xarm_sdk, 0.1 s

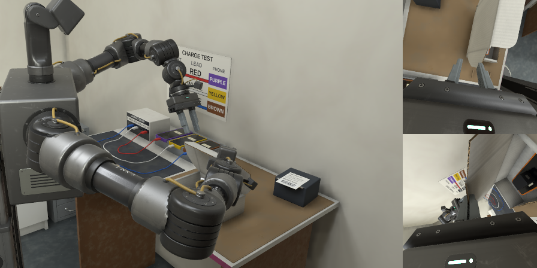R 538 -123 200, 36 91 -19, -24 -10 -96, 2. L 518 112 212, 20 -46 -87, -92 -39 -1, 34. Base. Camera 86 -1129 690, 33 87 -35, 94 -34 5
right.set_servo_cartesian([538.2, -123.1, 199.8, -100.9, 10.7, -23.4])
right.set_gripper_position(16)
left.set_servo_cartesian([518.4, 111.7, 211.6, -179.6, -30.1, -67.2])
left.set_gripper_position(266)
base.move(0.0, 0.0, 0.0)

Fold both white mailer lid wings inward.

right.set_servo_cartesian([537.2, -123.3, 192.7, -94.0, 4.3, -22.6])
right.set_gripper_position(0)
left.set_servo_cartesian([518.8, 111.7, 211.4, -179.6, -30.1, -67.2])
base.move(-0.1, 0.0, 0.0)
